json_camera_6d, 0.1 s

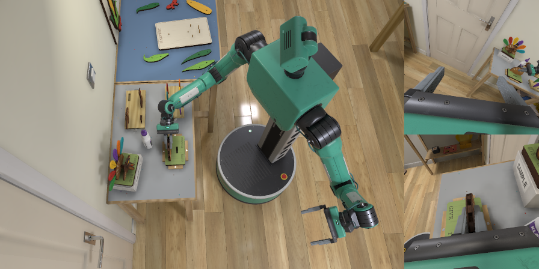R -175 63 1759, 3 98 21, -100 4 -3, 12. L 415 361 1297, -88 30 35, -25 -95 19, 110. Base. Camera 1734, 1 -39 -92
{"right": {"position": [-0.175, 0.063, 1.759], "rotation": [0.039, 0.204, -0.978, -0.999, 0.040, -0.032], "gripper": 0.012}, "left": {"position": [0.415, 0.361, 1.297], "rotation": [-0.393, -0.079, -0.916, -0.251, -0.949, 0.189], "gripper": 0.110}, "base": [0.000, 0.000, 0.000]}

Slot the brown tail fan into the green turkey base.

{"right": {"position": [-0.174, 0.064, 1.761], "rotation": [0.038, 0.213, -0.976, -0.999, 0.040, -0.030], "gripper": 0.000}, "left": {"position": [0.415, 0.361, 1.298], "rotation": [-0.392, -0.080, -0.917, -0.251, -0.949, 0.190], "gripper": 0.110}, "base": [0.000, 0.000, 0.000]}
